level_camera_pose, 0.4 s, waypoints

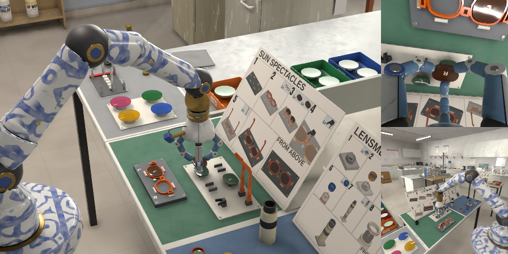R 13 977 1335, 0 100 1, 0 -1 100, 39, tips 0 -28 133, 23 13 133, -24 14 132. Base. Camera 1033, -1 54 84, 100 1 0
R503744584500600501500499600039t500500500i500500500m500500500 B500500500

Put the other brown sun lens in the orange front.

R484747573500600500499500600024t500504498i496498498m504497498
